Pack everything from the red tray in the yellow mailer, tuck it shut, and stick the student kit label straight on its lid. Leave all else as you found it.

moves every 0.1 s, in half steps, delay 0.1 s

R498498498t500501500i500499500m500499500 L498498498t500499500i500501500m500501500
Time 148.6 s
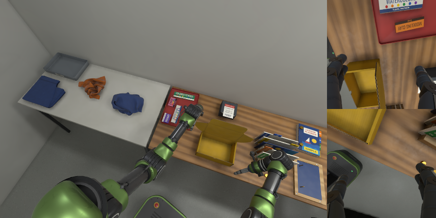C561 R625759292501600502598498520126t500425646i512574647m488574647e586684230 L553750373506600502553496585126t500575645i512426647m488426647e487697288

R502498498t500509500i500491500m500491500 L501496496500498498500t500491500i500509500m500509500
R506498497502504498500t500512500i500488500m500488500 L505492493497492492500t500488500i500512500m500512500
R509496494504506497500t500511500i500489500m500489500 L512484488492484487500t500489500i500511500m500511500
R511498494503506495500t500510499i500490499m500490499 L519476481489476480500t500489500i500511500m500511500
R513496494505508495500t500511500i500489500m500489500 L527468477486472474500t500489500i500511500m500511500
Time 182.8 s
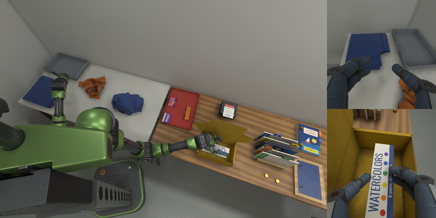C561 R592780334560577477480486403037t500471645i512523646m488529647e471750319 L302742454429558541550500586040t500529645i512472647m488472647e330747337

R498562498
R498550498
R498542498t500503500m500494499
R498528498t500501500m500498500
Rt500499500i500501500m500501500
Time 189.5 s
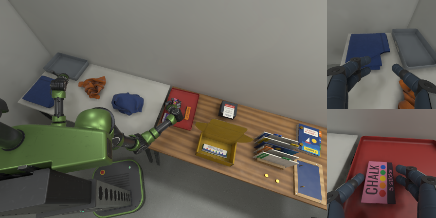C561 R523796435528556578596486476057t500457645i512532647m488532647e459753332 L302742454429558541550500586040t500529645i512472647m488472647e330747337

Rt500512499i500497499m500497499
Rt500514498i500493499m500493499
Rt500511499i500493499m500493499
R499498496t500510499i500494499m500491499
R499482496m500489498
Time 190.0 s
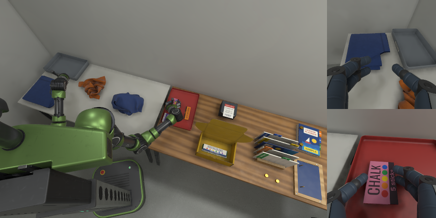C561 R523796435528557578596486476048t500466644i512528645m488534646e459753332 L302742454429558541550500586040t500529645i512472647m488472647e330747337

R499462494i500497500m500488498
R502442473500502500500i500497500m500487498
R505436444500504500500i500498500
R510442409500512500500
R514452384500520500500
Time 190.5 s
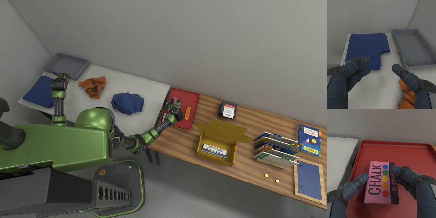C561 R524789431529557577596486475045t500467645i512523645m488534647e457753330 L302742454429558541550500586040t500529645i512472647m488472647e330747337

R517464368500532500500
R518468363500540500500
R520470363500548500500
R523468365500550500500
R527468364500550500500
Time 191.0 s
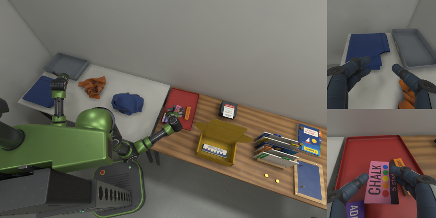C561 R528781404546557567587486452045t500467645i512523645m488534647e440756316 L302742454429558541550500586040t500529645i512472647m488472647e330747337

R531468365502550498500
R535470367500552498500
R540472370500552498500
R546472371500552500500
R552474372500550500500
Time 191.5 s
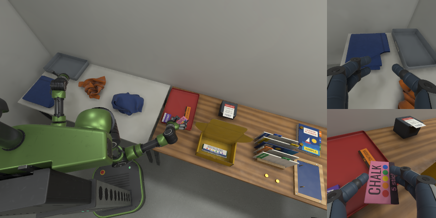C561 R536775377567557547565486425045t500467645i512523645m488534647e428756312 L302742454429558541550500586040t500529645i512472647m488472647e330747337

R559474375500552500500
R565478378500552500500
R572480383500552498500
R581484388500552498500
R593488398500550498500
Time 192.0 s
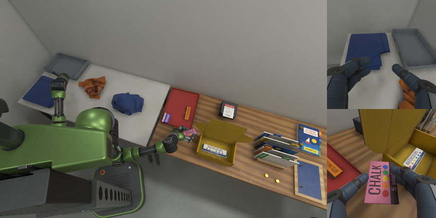C561 R547771354578557524538486409045t500467645i512523645m488534647e427756313 L302742454429558541550500586040t500529645i512472647m488472647e330747337

R605492408500550500500
R615496423500550500500
R624500437500552500500
R632502454500550500500
R637504468498548500500
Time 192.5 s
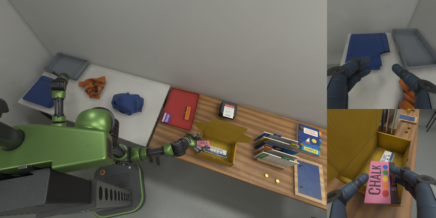C561 R571770334582557493501486401045t500467645i512523645m488534647e445756315 L302742454429558541550500586040t500529645i512472647m488472647e330747337

R639506480500540498500
R634506486500532498500
R616506491500520498500
R590504494500512500500
R556502497
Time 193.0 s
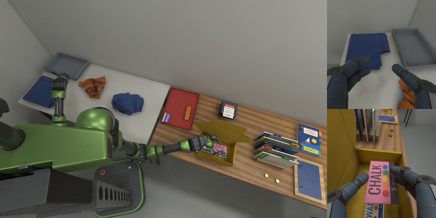C561 R598772330578557473477486404045t500467645i512523645m488534647e467752318 L302742454429558541550500586040t500529645i512472647m488472647e330747337

hold
hold
hold
hold
hold
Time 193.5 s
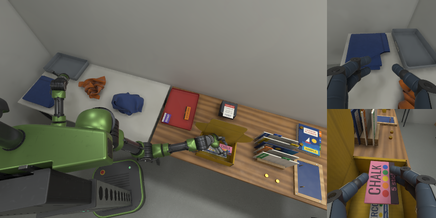C561 R603772330577557472475486404045t500467645i512523645m488534647e471751318 L302742454429558541550500586040t500529645i512472647m488472647e330747337

hold
R497518496
R497540496
R497560496
R498568498
R498562498
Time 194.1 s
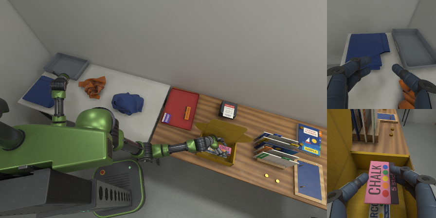C561 R603778329577557472475486404045t500467645i512523645m488534647e470751318 L302742454429558541550500586040t500529645i512472647m488472647e330747337

R498554498
R498544498
R498538498t500506499m500490498
R498526498t500502500m500497500
Rt500499500i500501500m500501500
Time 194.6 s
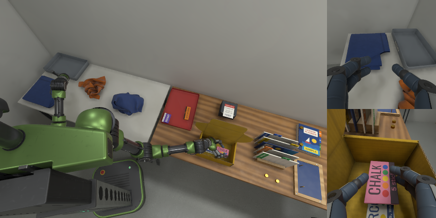C561 R603789330577557472475486404045t500467645i512523645m488534647e470751318 L302742454429558541550500586040t500529645i512472647m488472647e330747337

R500502498t500498500i500502500m500502500
Rt500497500i500504500m500503500
Rt500496500i500505500m500504500
Rt500493500i500514501m500506500
Rt500495500i500513501m500503500
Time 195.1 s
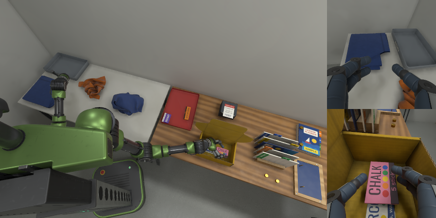C561 R603790330577557472475486404053t500463645i512527645m488538647e470751318 L302742454429558541550500586040t500529645i512472647m488472647e330747337

Ri500511501
hold
hold
hold
R498480498
R498460498t500498501i500502501m500501500
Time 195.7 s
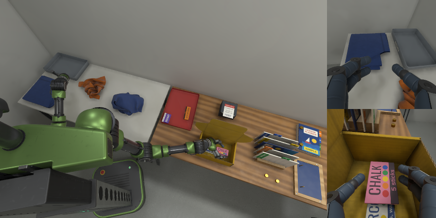C561 R603790330577557472476486404064t500459645i512540646m488541647e470751318 L302742454429558541550500586040t500529645i512472647m488472647e330747337

R498430498
R491412497i500502500
R458416501500496500500
R419434503500488500500
R388454510500474500500
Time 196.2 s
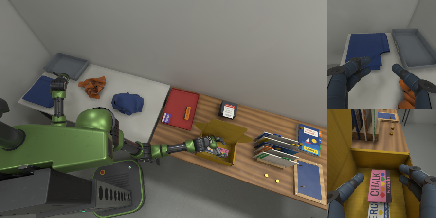C561 R600777330577557473477486404068t500457646i512542647m488541647e468751318 L302742454429558541550500586040t500529645i512472647m488472647e330747337

R377466516500464500500
R378474524500456500500
R384482533500452500500
R391488542500448500500
R397494551500448500500
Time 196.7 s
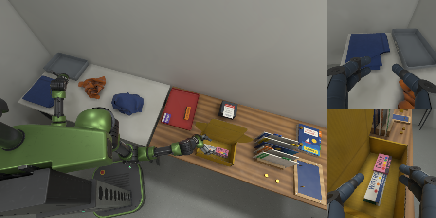C561 R574771336582557496506485401068t500457646i512542647m488541647e446756315 L302742454429558541550500586040t500529645i512472647m488472647e330747337

R402498558500448500500
R407502564500448500500
R410504569502448500500
R415506573502448500500
R417508576502448500500
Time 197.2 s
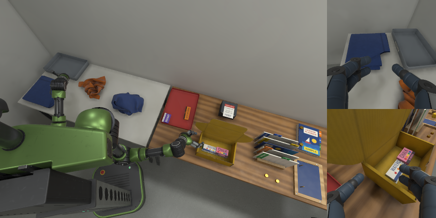C561 R555771350578557525540485410068t500457646i512542647m488541647e435757314 L302742454429558541550500586040t500529645i512472647m488472647e330747337

R421510578500448500500
R424510581500448500500
R424512581500448500500
R424512581500448502500
R424514579500448502500
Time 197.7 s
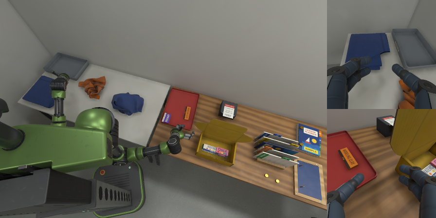C561 R539774367564557551569485430068t500457646i512542647m488541647e432756314 L302742454429558541550500586040t500529645i512472647m488472647e330747337

R424518579500450502500
R423522577500450500500
R423528577502450500500
R423534577502450500500
R422540580500454502500
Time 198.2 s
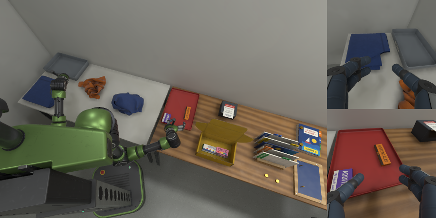C561 R525778382545557568588485454068t500457646i512542647m488541647e433756313 L302742454429558541550500586040t500529645i512472647m488472647e330747337

R421546578500460502500
R432544566500472500500
R445538549500482500500
R466524530
hold
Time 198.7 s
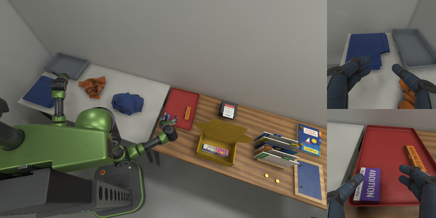C561 R510787397528558577596485476068t500457646i512542647m488541647e433756313 L302742454429558541550500586040t500529645i512472647m488472647e330747337

hold
hold
hold
R498510500
R496520501
R496528501502500502500
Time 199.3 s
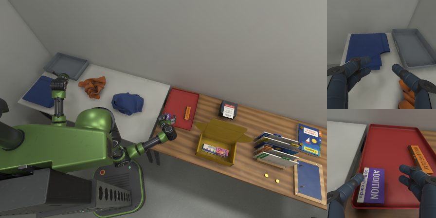C561 R510788397528558577596485476068t500457646i512542647m488541647e433756313 L302742454429558541550500586040t500529645i512472647m488472647e330747337

R496528501
R498526498
R500522498
R507514495
R515508492
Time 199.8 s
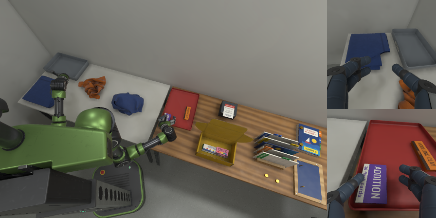C561 R509793398528557577596486476068t500457646i512542647m488541647e433756312 L302742454429558541550500586040t500529645i512472647m488472647e330747337

R521506491
R525506490t500502500
R529506489
R527506490
Rt500503500
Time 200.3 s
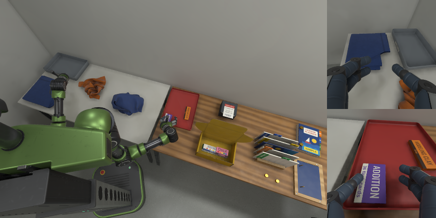C561 R513794396527557578596487476069t500455646i512542647m488541647e437757314 L302742454429558541550500586040t500529645i512472647m488472647e330747337

R511504494
R506498497t500504499
R502492498
R488488504
R477486508t500502500
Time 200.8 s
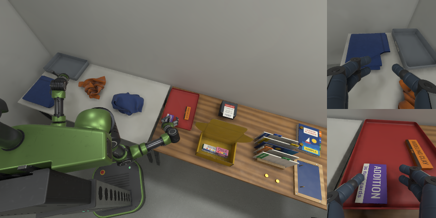C561 R515793396527557578596487476067t500458645i512542647m488541647e437757314 L302742454429558541550500586040t500529645i512472647m488472647e330747337

R475488506t500499501
hold
hold
Rt500499500
R500498498
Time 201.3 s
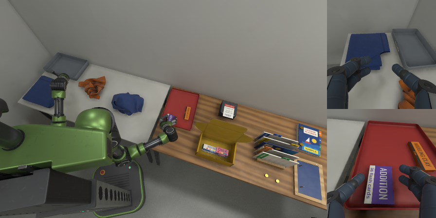C561 R511792397528557577596486476067t500458646i512542647m488541647e435756313 L302742454429558541550500586040t500529645i512472647m488472647e330747337

hold
R500502498
R498512498500500498500
R498522498
R498526498
R498522498
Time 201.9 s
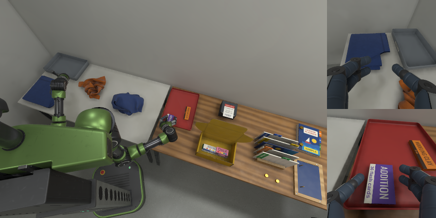C561 R511795397528557577596485476067t500457645i512542647m488541647e434756313 L302742454429558541550500586040t500529645i512472647m488472647e330747337

hold
hold
hold
R500504498t500508500i500492500m500492500
Rt500512500i500488500m500488500
Rt500512500i500488500m500488500
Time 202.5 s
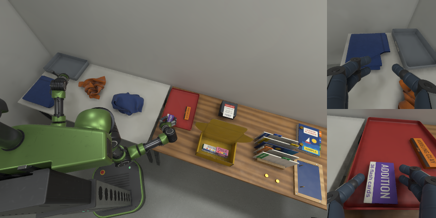C561 R511796397528557578596486476061t500460645i512539647m488538647e434756313 L302742454429558541550500586040t500529645i512472647m488472647e330747337

Rt500502500i500499500m500499500
Rt500504499i500498499m500497499
Rt500507498i500497499m500493498
Rt500509498i500494499m500491498
Rt500510498i500494499m500490498
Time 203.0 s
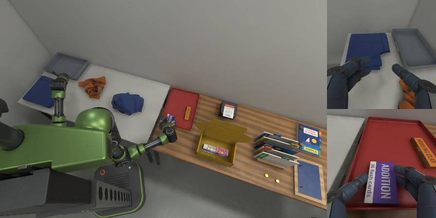C561 R511796397528557577596486476048t500467645i512530646m488534647e434756313 L302742454429558541550500586040t500529645i512472647m488472647e330747337

R500490498
R500470498t500509499i500497500m500489498
R507442491i500498500m500488498
R515414477500502500500
R529400457500512500500
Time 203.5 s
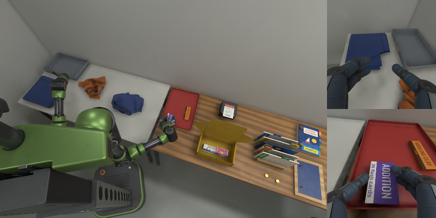C561 R512789396528557577596486476044t500468645i512525645m488534647e434756313 L302742454429558541550500586040t500529645i512472647m488472647e330747337

R542398436500524500500
R554408420500536500500
R559424413500546500500
R565440411500550498500
R566456408500552498500
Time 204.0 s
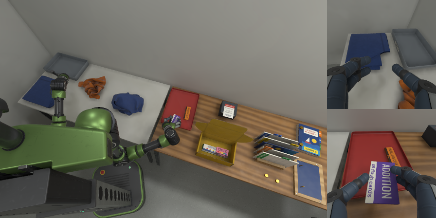C561 R522773383543558570589486457044t500468645i512525645m488534647e433756313 L302742454429558541550500586040t500529645i512472647m488472647e330747337

R568468406500552498500
R572478405500554500500
R574484407500554500500
R574488407500552500500
R576492409500552498500
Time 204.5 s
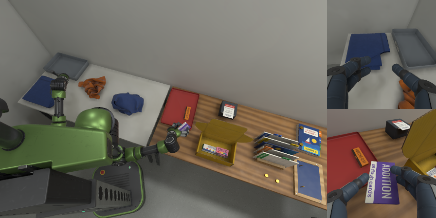C561 R537767364565558550568485428044t500468645i512525645m488535647e430756314 L302742454429558541550500586040t500529645i512472647m488472647e330747337

R578494408500552498500
R583498412500554498500
R586498415500554500500
R591502422500554500500
R596504428500552500500
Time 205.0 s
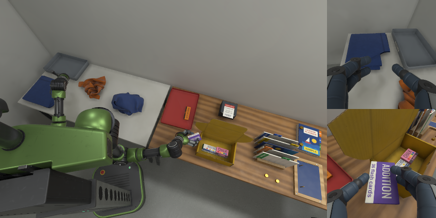C561 R554767346578558523538485409044t500468645i512525645m488535647e433756314 L302742454429558541550500586040t500529645i512472647m488472647e330747337

R603504437500552498500
R607506446500552498500
R611508458500554500500
R616510465500554500500
R621512474500550500500
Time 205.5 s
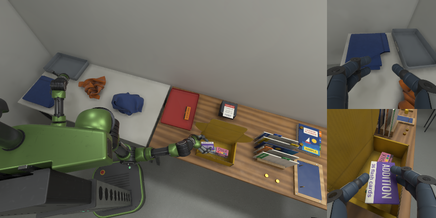C561 R578769333581558490498485401044t500468645i512525645m488535647e449756315 L302742454429558541550500586040t500529645i512472647m488472647e330747337

R629514481500544498500
R623512486500534498500
R606512491500522498500
R574508494500512500500
R540504498
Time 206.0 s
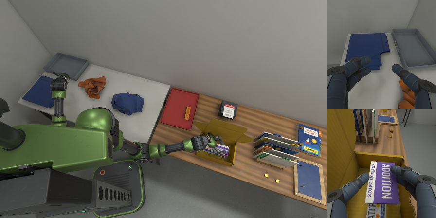C561 R599772330577557472476485404044t500468645i512525645m488535647e466752318 L302742454429558541550500586040t500529645i512472647m488472647e330747337

hold
hold
hold
R500498498
R500500498
R499516496502500498500
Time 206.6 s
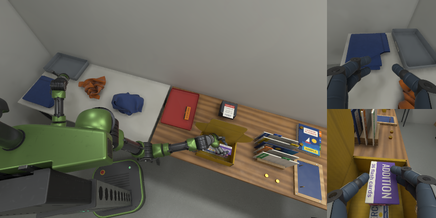C561 R603772330577557471475485404044t500468645i512525645m488535647e471750318 L302742454429558541550500586040t500529645i512472647m488472647e330747337

R499534496
R497548496
R498554498
R498550498
R498546498
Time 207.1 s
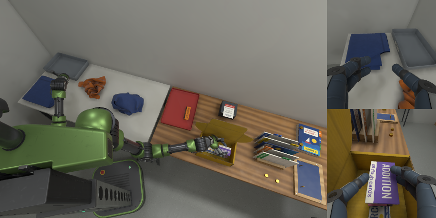C561 R603779329577557471475486404044t500468645i512525645m488535647e470751318 L302742454429558541550500586040t500529645i512472647m488472647e330747337

R498538498
R498534498t500506499m500490499
R498522498t500502500m500497500
Rt500499500i500501500m500501500
Rt500498500i500502500m500502500
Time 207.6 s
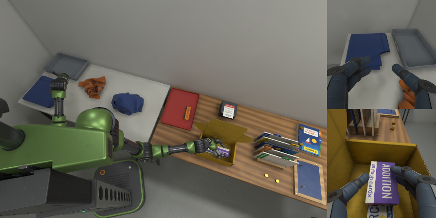C561 R603787330577557471475486404045t500468645i512525645m488535647e470751318 L302742454429558541550500586040t500529645i512472647m488472647e330747337

Rt500497500i500504500m500503500
Rt500496500i500505500m500504500
Rt500492500i500513501m500507500
Ri500512501m500503499
Rm500501500
